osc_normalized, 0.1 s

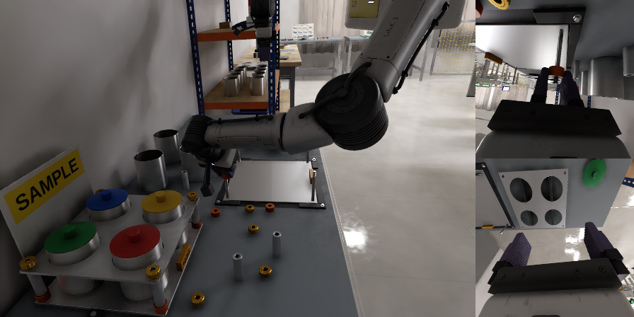R 331 -338 325, 0 0 -100, 0 -100 0, 94. L 476 168 96, -25 -56 -79, 92 -40 0, 23. Base. Camera 421 908 471, 3 -91 -42, -100 0 -5

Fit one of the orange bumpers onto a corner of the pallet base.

[0.000, 0.000, 0.000, 0.000, 0.000, 0.000, -1.00, 0.000, -0.006, -0.045, 0.000, 0.000, 0.000, 0.72, 0.000, 0.000, 0.000]
